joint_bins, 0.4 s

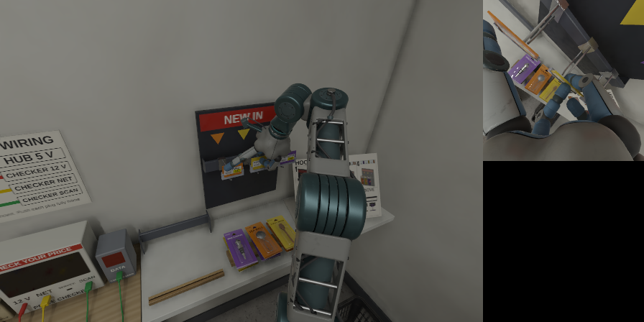R joints -16 29 9 64 -69 72 125, 635 103 374, 45 20 -87, 41 -91 0, 128, tips 0 -126 136, 16 0 162, 0 21 125, 5 0 146. Torso joints 581. Base. Camera 30 166 728, 87 1 -50, 1 -100 0

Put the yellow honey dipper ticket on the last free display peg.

122 137 127 132 130 125 123 203 128 128 128 128 128 128 128 128 128 128 128 128 128 128 128 128
